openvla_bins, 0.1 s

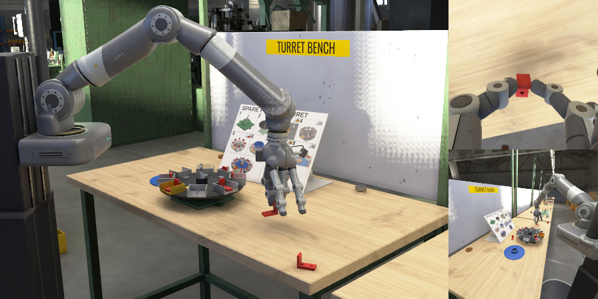R 150 150 1565, -2 98 18, 37 17 -91, 16, tips 0 -20 175, 30 106 171, 0 20 178, -30 106 170. Base. Camera 1450, -3 -97 -23

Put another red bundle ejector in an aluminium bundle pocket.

116 120 135 127 115 125 2 128 128 128 128 127 129 128 128 128 128 126 129 128 128 128
